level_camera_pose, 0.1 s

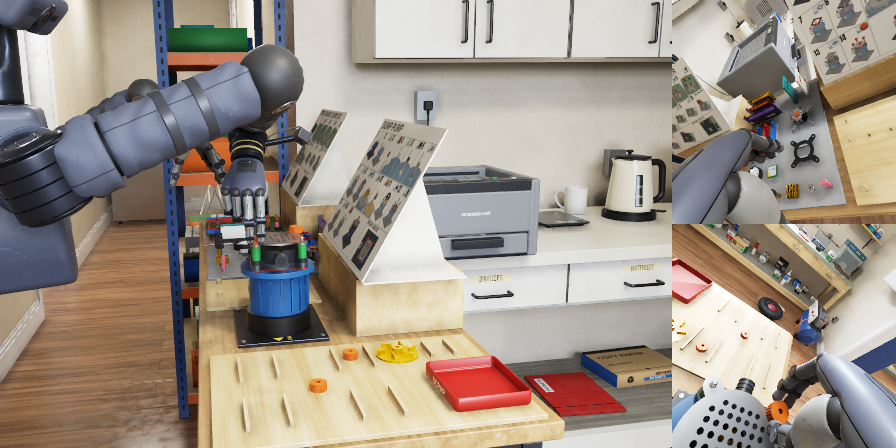R -144 252 1144, 0 100 -4, 6 -4 -100, 19, tips 15 30 124, 24 64 125, 7 64 125, -10 43 56, -22 42 51. L -320 206 1516, 0 100 0, -85 0 -53, 96, tips 15 12 123, 21 -106 124, 4 -106 125, -13 -107 122, -28 -104 102. Base. Camera 446, 0 20 98, 100 1 0
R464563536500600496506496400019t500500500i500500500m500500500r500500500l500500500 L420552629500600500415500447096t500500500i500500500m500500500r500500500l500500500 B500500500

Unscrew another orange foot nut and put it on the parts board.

R464563536499600496496496400020t500499500i500502500m500501500 L420551629
